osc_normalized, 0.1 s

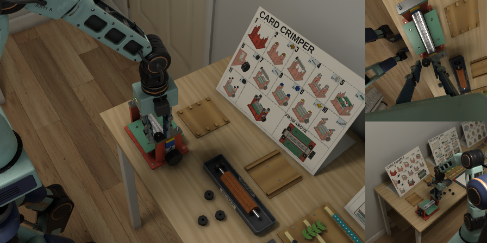R 416 -132 144, 1 -1 -100, 98 -18 1, 33. Base. Camera 63 -766 1104, 35 51 -78, 83 -56 1

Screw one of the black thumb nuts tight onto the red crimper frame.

[0.000, 0.000, 0.000, -0.008, 0.004, 0.336, 0.52, 0.000, 0.000, 0.000]
